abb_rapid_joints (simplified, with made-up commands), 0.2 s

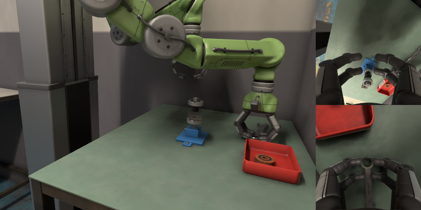R joints -27 15 30 45 144 110 12, 523 29 4, 1 -1 -100, -94 34 -1, 18, tips 20 -19 130, 18 16 130, -18 12 129, -18 -15 129. L joints -20 -64 82 96 63 -152 -80, 299 119 164, 0 0 -100, 96 28 0, 26, tips 18 21 131, 18 -21 131, -18 -20 130, -18 20 131. Torso joints 808. Base. Camera 373 -645 260, -22 94 -25, 97 24 3
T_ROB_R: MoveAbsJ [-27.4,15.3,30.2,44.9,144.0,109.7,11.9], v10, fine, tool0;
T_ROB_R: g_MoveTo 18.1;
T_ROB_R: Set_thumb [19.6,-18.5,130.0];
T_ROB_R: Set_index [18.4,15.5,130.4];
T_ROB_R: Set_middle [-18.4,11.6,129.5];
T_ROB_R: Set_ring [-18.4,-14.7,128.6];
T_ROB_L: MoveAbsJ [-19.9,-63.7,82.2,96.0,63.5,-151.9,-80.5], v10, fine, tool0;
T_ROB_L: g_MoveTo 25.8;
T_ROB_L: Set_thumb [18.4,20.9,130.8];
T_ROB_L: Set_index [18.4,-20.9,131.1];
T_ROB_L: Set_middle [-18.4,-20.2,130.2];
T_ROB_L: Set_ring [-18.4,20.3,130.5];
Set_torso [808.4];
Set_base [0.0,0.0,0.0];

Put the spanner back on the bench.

T_ROB_R: MoveAbsJ [-27.3,15.4,29.6,45.0,144.6,108.6,12.3], v20, fine, tool0;
T_ROB_R: g_MoveTo 3.6;
T_ROB_R: Set_thumb [18.5,-0.1,118.9];
T_ROB_R: Set_index [18.4,-11.5,109.3];
T_ROB_R: Set_middle [-18.4,-12.5,110.2];
T_ROB_R: Set_ring [-18.4,11.3,111.4];
T_ROB_L: MoveAbsJ [-19.8,-63.6,82.4,95.8,63.6,-152.0,-80.6], v10, fine, tool0;
T_ROB_L: g_MoveTo 25.9;
T_ROB_L: Set_thumb [18.4,20.8,130.8];
T_ROB_L: Set_index [18.4,-20.7,131.1];
T_ROB_L: Set_middle [-18.4,-20.4,130.3];
T_ROB_L: Set_ring [-18.4,19.9,129.8];
Set_base [0.1,0.0,0.0];
